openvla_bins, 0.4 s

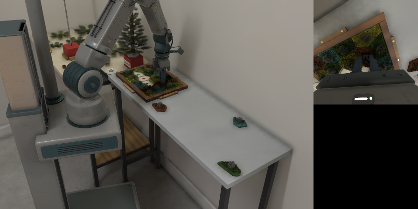R 27 -121 1637, 0 84 55, 22 54 -82, 21. Camera 1621, -1 -83 -55

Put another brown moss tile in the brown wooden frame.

128 129 128 128 128 128 72
